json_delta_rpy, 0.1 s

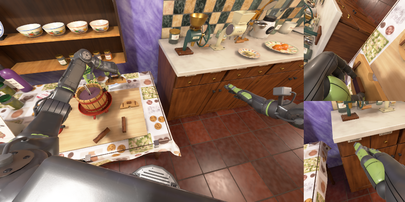R 460 -241 285, 7 67 -74, 99 -10 1, 28, tips 55 104 74, 26 141 100, 5 154 102, -18 145 97, -40 123 85. L 610 391 207, 32 13 -94, -42 91 -1, 17, tips 15 -24 124, 15 -69 125, 6 -44 63, -10 -41 57, -22 -41 51. Base. Camera 97 16 675, 61 14 -78, 22 -98 0

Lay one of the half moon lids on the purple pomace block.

{"right": {"position": {"x": -0.1, "y": 0.3, "z": 0.1}}, "left": {"position": {"x": -5.6, "y": 17.6, "z": 13.7}, "grip": 0.03}}
